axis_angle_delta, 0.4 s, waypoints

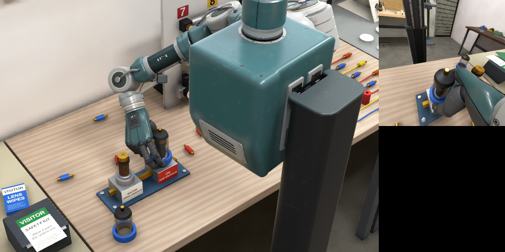R 409 -74 76, -34 -29 -89, -66 75 1, 52, tips 16 14 124, 24 80 125, 6 81 125, -10 41 58, -21 41 53. Base. Camera -480 708 1136, 55 -55 -63, -71 -71 1

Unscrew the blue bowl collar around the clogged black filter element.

position: -0.2 -0.1 0.1; rotation: -0.01 0.00 1.00 55.2; gripper: 3.6; thumb: 0.0 2.8 -0.6; index: -0.1 -1.5 -0.3; middle: 0.1 -1.6 -0.4; ring: 0.0 0.1 -0.2; little: 0.0 0.1 -0.2
base: 0.0 0.0 0.0
